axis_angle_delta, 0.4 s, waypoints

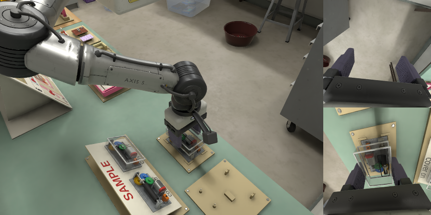R 504 -221 55, 4 0 -100, -1 -100 0, 57. L 625 384 253, 0 0 -100, 0 -100 0, 94. Camera 786 -500 571, -56 41 -72, 62 79 -3

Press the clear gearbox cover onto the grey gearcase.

right position: 0.2 0.0 -0.6; rotation: -0.08 -0.99 0.11 1.5; gripper: 4.8
left position: 0.0 0.0 0.0
